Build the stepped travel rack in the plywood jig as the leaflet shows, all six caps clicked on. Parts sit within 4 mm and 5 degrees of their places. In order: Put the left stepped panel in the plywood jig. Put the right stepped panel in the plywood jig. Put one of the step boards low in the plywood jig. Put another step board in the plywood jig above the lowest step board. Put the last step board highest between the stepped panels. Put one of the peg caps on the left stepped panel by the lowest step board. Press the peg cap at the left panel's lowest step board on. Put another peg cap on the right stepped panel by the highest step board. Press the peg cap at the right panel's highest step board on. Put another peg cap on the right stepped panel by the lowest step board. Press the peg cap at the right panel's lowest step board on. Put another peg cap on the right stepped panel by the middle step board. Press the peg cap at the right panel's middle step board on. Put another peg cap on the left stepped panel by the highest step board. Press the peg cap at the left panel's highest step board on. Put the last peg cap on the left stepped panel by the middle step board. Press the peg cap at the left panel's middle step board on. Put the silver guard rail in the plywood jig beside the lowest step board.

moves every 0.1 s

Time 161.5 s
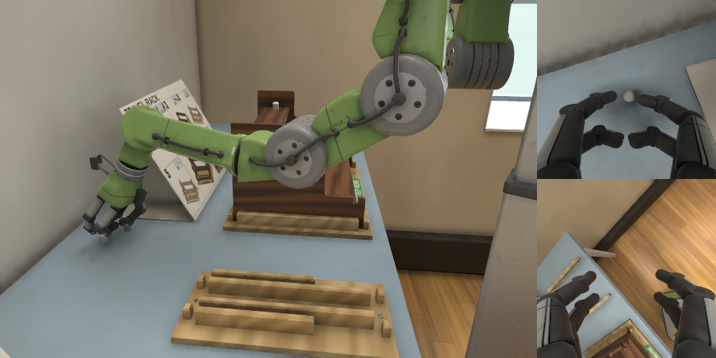C522 R616554581503595531566521428082t518451646i518549647m482549647r482451647e606531495 L416607436456589509540510591026t518521637i518479647m482489609r482511608e514551399

L501501500
hold
hold
L499502499498499501500
L498507499495497503500
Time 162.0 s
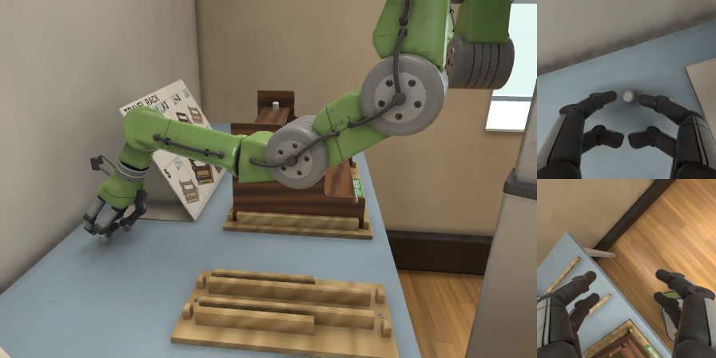C522 R616554581503595531566521428082t518451646i518549647m482549647r482451647e606531495 L416608436455589508539512591026t518521637i518479647m482489609r482511608e514551399

L498513499494496504500
L499517499495497503500
L500515499
hold
